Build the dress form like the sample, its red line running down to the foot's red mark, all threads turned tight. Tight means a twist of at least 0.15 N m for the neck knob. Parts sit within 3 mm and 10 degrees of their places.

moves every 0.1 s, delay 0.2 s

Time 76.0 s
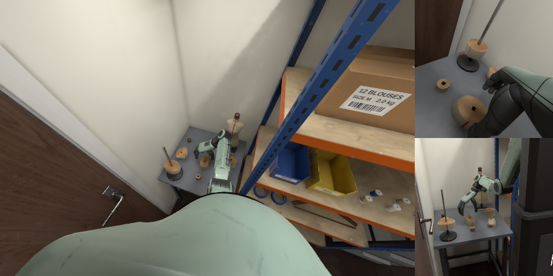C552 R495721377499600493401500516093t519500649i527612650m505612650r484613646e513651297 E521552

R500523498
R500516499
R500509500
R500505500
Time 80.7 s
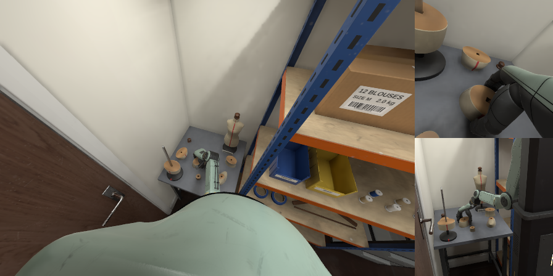C552 R484737377494600497450500587076t519510649i527605650m505605650r484598646e505662271 E521552

R501487500t500492500i500508500m500506500r500509500
R502478501t500489500i500510500m500508500r500513500
R502472501t500492500i500506500m500505500
R501476501
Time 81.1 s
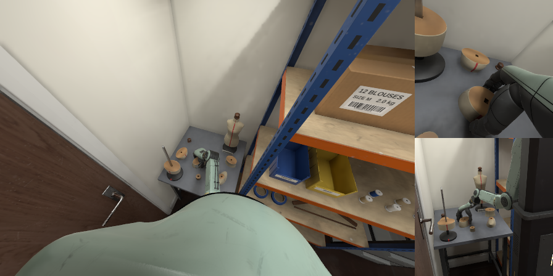C552 R484734377494600497450500587082t520507649i527609650m505608650r484603646e505662271 E521552

R501484500i500498500
R501492500t500501500
Ri500498500
hold
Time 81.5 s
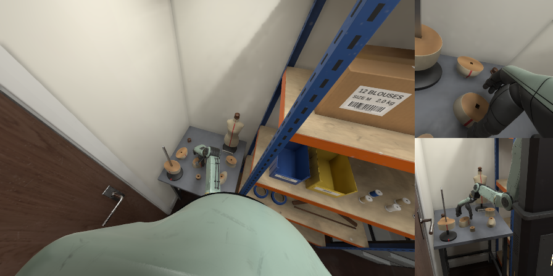C552 R485724378494600497450499587096t520499649i527615650m505613650r484613646e505662270 E521552

hold
R501498501499499502500t500499500i500502500r500501500
R503496503497498504500t500504500i500499500m500499500
R506494505495497507500t500499500i500502500m501500500
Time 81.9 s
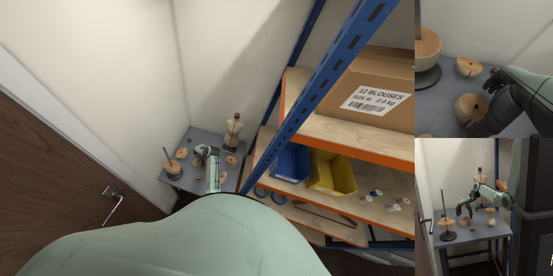C552 R485724378494600497450500586094t520500649i527613650m505613650r484613646e505662270 E521552

R508492507493496509500t500504500i500498500m500498500
R511489509492495512500t500498500i500500499m500501500
R512488510491494514500
R511489510491495513500
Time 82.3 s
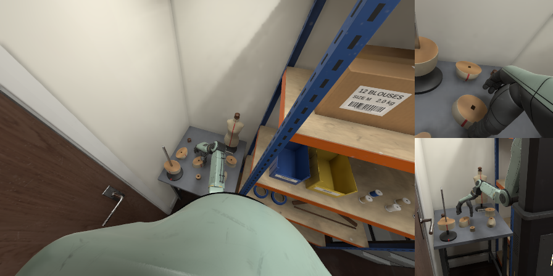C552 R487720380483598488445501584091t520502649i527613650m505612650r484614646e508660277 E521552

R509490508492496510500
R506493505495497507500
R504495503497498505500
R502498501
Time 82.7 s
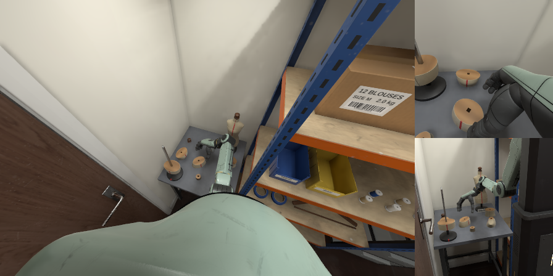C552 R491716383467591475439500579094t520500649i527613650m505613650r484614646e514653292 E521552

R501499501
hold
hold
R498506498
R495512496
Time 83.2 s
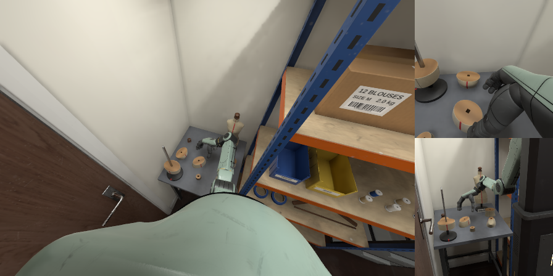C552 R492715384464589472438500578095t520500649i527613650m505613650r484614646e516651296 E521552

R491521493
R488528491
R488531490500500500500
R489528491
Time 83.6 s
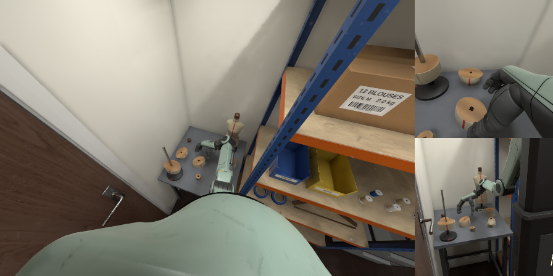C552 R489722381465589472438500578095t520500649i527613650m505613650r484614646e515652295 E521552

R492522493
R494515496
R496509498
R498505498
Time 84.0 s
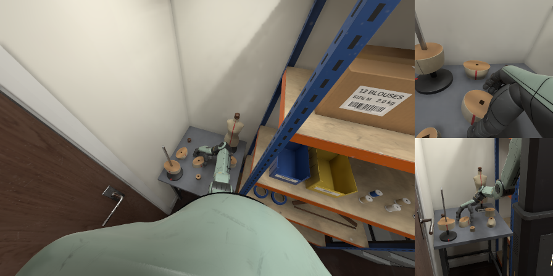C552 R485733378464589472438500578095t520500649i527613650m505613650r484614646e513652294 E521552

hold
hold
hold
hold
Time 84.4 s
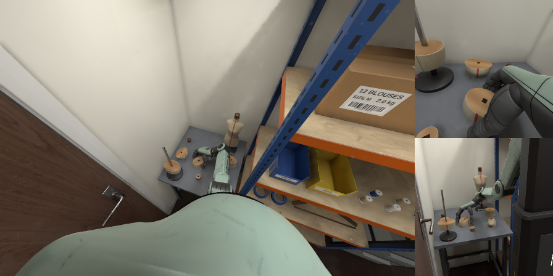C552 R484735377465589472438500578095t520500649i527613650m505613650r484614646e513652294 E521552

Rt500501500i500495501m500497500r500497500
Rt500505500i500491501m500493500r500493500
Rt500508499i500489500m500490499r500490500
Rt500509500i500490500m500489500r500490500
Rt500509500i500491500m500490500r500490500
Rt499509500i500496500m500495500r500495500
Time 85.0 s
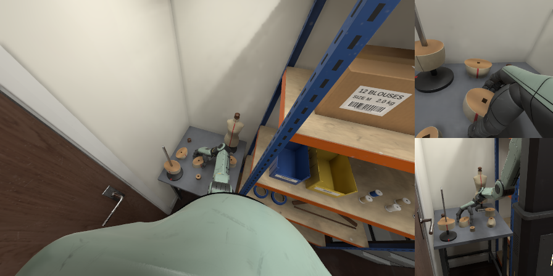C552 R484735377465589472438500578082t520504649i527605650m505606650r484607646e513652294 E521552

Rt500504500m500499500r500495500
Rt500518499i500491499m500496499
Rt502531496i500483498m500490498
Rt502535495i500480498m500489498
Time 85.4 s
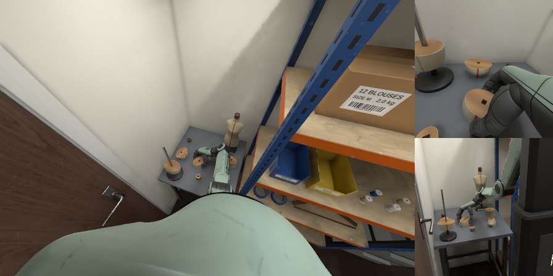C552 R484735377465589472438500578072t520509649i527599650m505601650r484597646e513652294 E521552

Rt502537494i499478497m500486498r500495499
Ri499477497m501485498r500494499
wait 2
R500493500
R499485499500501500500
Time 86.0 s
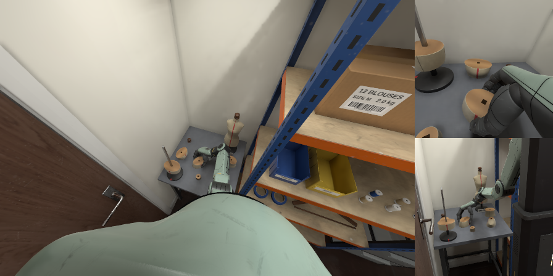C552 R484735377464589472438500578069t520511649i527598650m505600650r484594645e513652294 E521552

R497476498500503500500
R495469497500505500500
R494465495500506500500
R492464494499508501500
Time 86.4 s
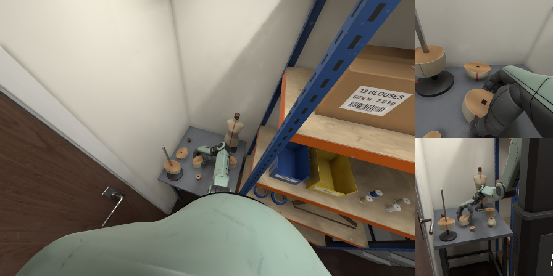C552 R483729377464589473440500580069t520511649i527597650m505600650r484594645e512655289 E521552

R491464493499509501500
R489461492500510500500
R488458492500511500500
R487455491499512501500
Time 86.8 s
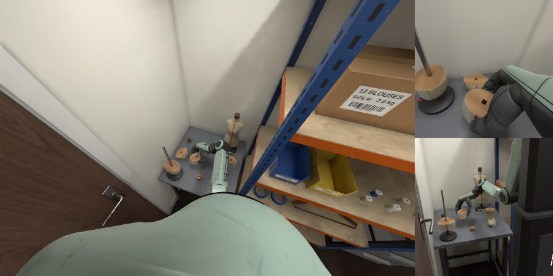C552 R480713375461589478450500586069t520511649i527597650m505599650r484594645e509660278 E521552

R486452490499513501500
R486449490500514501500
R485448490500514501500
R485449489499514500500
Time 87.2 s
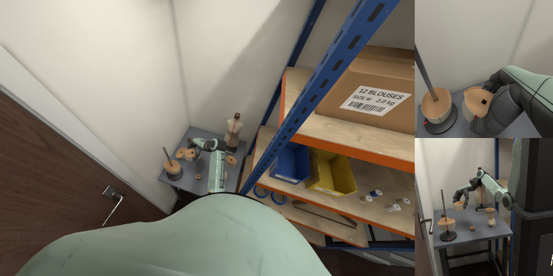C552 R474693371457589485467500594069t520511649i527597650m505599650r484594645e506663268 E521552

R485449490499514500500
R485449490500513501500
R485449490500513501500
R486451491499513500500
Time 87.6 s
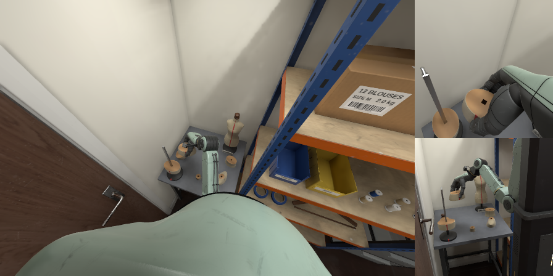C552 R468670367455589495489500599069t520511649i527597650m505599650r484594645e504663265 E521552

R486454492499512500500
R488463493500510500500
R492475496500506500500
R496485498499503500500
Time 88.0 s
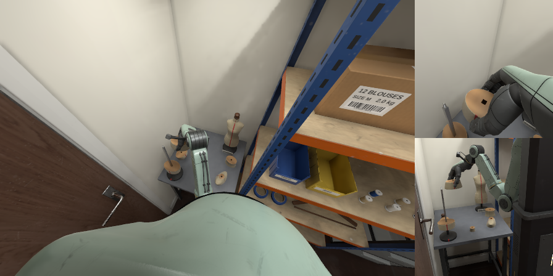C552 R461648363455589505510499600069t520511649i527597650m505599650r484594645e500662271 E521552

R499494499
hold
hold
R494500499
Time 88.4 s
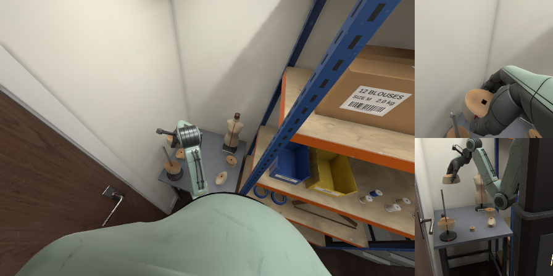C552 R459641361455589508517500599069t520511649i527597650m505599650r484594645e497660276 E521552

R488501498
R479501496
R472502495
R469502494
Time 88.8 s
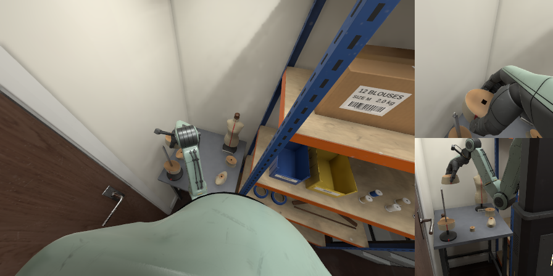C552 R457641361455589507516500599069t520511649i527597650m505599650r484594645e496660275 E521552

R471502494
R477501495
R485500497
R493500499t501538493i499479497m500487497r501496500
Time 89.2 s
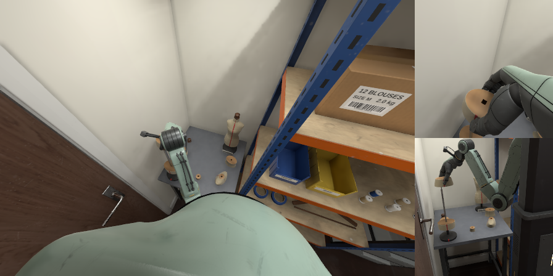C552 R444642359456589508516500599069t520511649i527597650m505599650r484594645e491660274 E521552

hold
hold
hold
hold
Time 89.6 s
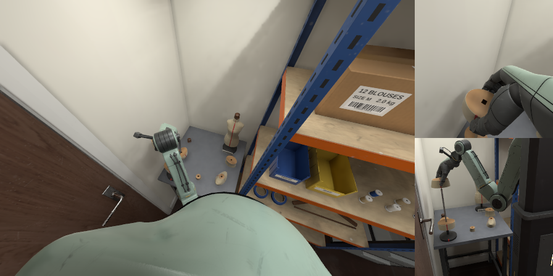C552 R440642358455589507516500599069t520511649i527598650m505600650r484594645e490660274 E521552

R500501500
R500503500
R500504500
R500505499
R500505499
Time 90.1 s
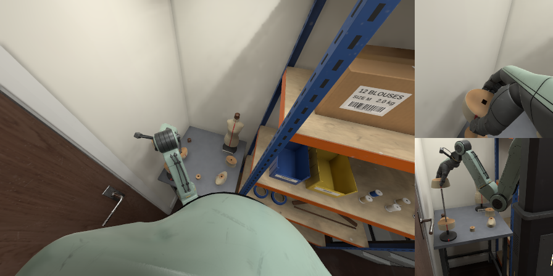C552 R440643358455589507516500599069t520511649i527598650m505600650r484594645e490660274 E521552

R500505500
R500504500
R501504500
R501505500
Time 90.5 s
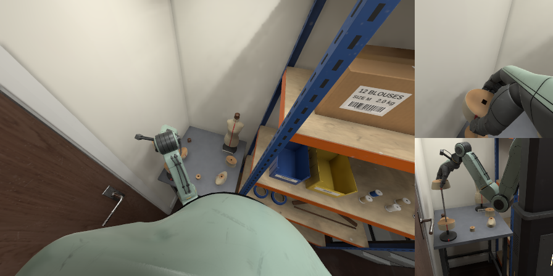C552 R440645358455589507516500599069t520511649i527598650m505600650r484594645e491661272 E521552

R500505500
R500505500t500537493
R500505500
R500504500
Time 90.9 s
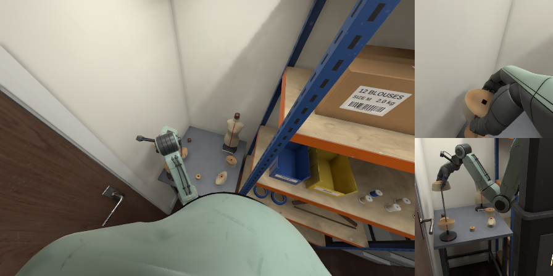C552 R440648358455589507516500599069t520511649i527598650m505600650r484594645e492661270 E521552

hold
hold
hold
hold
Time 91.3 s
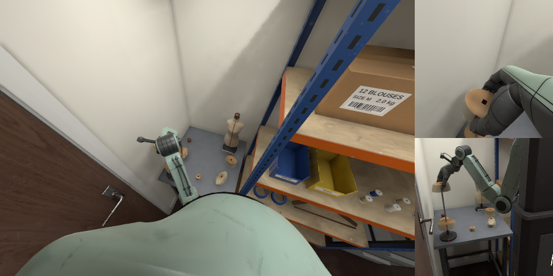C552 R440649358455589507516500599069t520511649i527597650m505599650r484594645e492662269 E521552

R500508500
R500519500
R500533500
R500543500
R500549500
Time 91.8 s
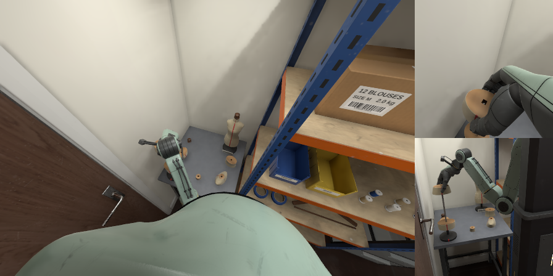C552 R440655358455589507516500599069t520511649i527597650m505599650r484594645e493662267 E521552

R500550500
R500550500501501500500
R500550500
R501549500
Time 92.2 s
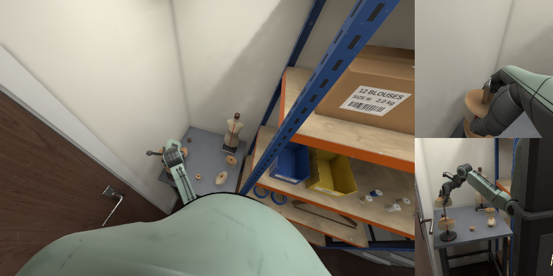C552 R440677358455589507516500599069t520510649i527597650m505599650r484594645e499665256 E521552

R501547500
R500540500
R500531500
R500519500
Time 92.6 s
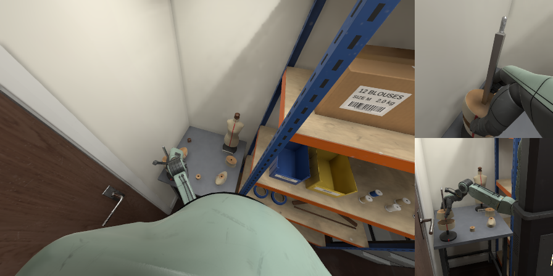C552 R440698358456589508517500599069t520510649i527597650m505599650r484594645e503665248 E521552

R500509500
hold
hold
Rt500519499i500489499m501493499r500498500
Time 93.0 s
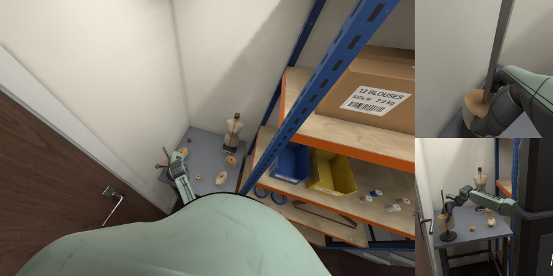C552 R440705358455589508517499599069t520510649i527597650m505599650r484594645e504665247 E521552

Rt500499500i500499500m500499500r500499500
Ri500501500m500501500r500501500
hold
R500500500t500501500i500501500m500501500r500502500
R501499500t499500500i500501500m500501500r500502500
R503495500t500496500i500505500m500505500r500506500
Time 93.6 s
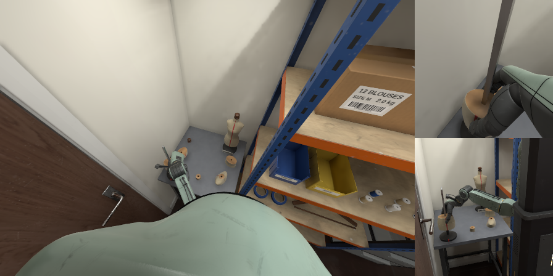C552 R440705358456589508517499599073t520508649i527599650m505601650r484595645e504665247 E521552

R506488499t499494500i500509500m500509500r500512500
R510480498t500493500i500511500m500510500r500514500
R513475498t500494500i500509500m500508500r500512500
R511478498
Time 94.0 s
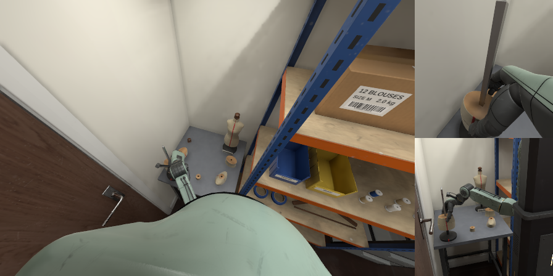C552 R442701358456589508517499599085t519503649i527606650m505608650r484604646e504665246 E521552

R507486498t500499500
R504493499
hold
hold
